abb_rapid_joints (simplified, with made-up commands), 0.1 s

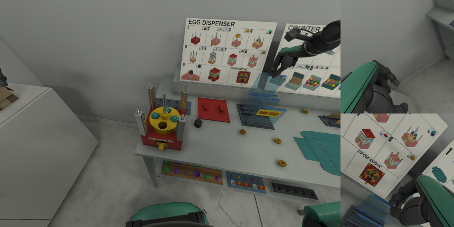R joints 107 78 -94 82 78 -61 23, 570 -516 1013, 0 1 -100, 96 -27 0, 0, tips 15 39 124, 24 51 126, 7 52 125, -10 42 57, -22 42 51. L joints 88 95 -61 106 98 -71 -3, 454 439 1087, 0 0 -100, -97 25 0, 24, tips 15 -20 124, 15 -74 125, 6 -44 74, -10 -40 66, -22 -39 60. Torso joints 244. Base. Head -6 41. Camera 137 -9 1293, 66 -8 -75, -11 -99 1
T_ROB_R: MoveAbsJ [106.5,77.6,-93.7,82.1,77.9,-60.9,22.9], v10, fine, tool0;
T_ROB_R: g_MoveTo 0.0;
T_ROB_R: Set_thumb [15.2,39.3,124.2];
T_ROB_R: Set_index [24.5,51.4,125.8];
T_ROB_R: Set_middle [7.4,52.4,125.2];
T_ROB_R: Set_ring [-10.2,41.6,56.8];
T_ROB_R: Set_little [-21.8,41.6,51.3];
T_ROB_L: MoveAbsJ [87.8,95.4,-61.4,105.7,98.5,-71.2,-3.0], v10, fine, tool0;
T_ROB_L: g_MoveTo 23.8;
T_ROB_L: Set_thumb [14.6,-19.7,124.2];
T_ROB_L: Set_index [15.2,-73.6,125.3];
T_ROB_L: Set_middle [6.4,-43.5,74.3];
T_ROB_L: Set_ring [-10.0,-40.0,65.9];
T_ROB_L: Set_little [-21.6,-39.3,59.5];
Set_torso [243.8];
Set_base [0.0,0.0,0.0];
Set_head [-6.1,41.4];

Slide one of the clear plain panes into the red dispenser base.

T_ROB_R: MoveAbsJ [108.1,77.2,-92.1,83.6,77.3,-64.5,24.2], v150, fine, tool0;
T_ROB_R: Set_thumb [18.2,59.3,116.2];
T_ROB_R: Set_index [20.6,40.4,120.9];
T_ROB_R: Set_middle [5.6,44.4,120.5];
T_ROB_R: Set_ring [-10.1,42.5,55.9];
T_ROB_R: Set_little [-21.2,41.2,51.8];
T_ROB_L: g_MoveTo 23.9;
T_ROB_L: Set_thumb [14.8,-19.3,124.2];
T_ROB_L: Set_index [15.2,-73.4,125.3];
T_ROB_L: Set_middle [6.3,-43.7,73.7];
T_ROB_L: Set_ring [-10.0,-40.1,65.3];
T_ROB_L: Set_little [-21.4,-39.4,59.5];
Set_head [-6.0,41.4];
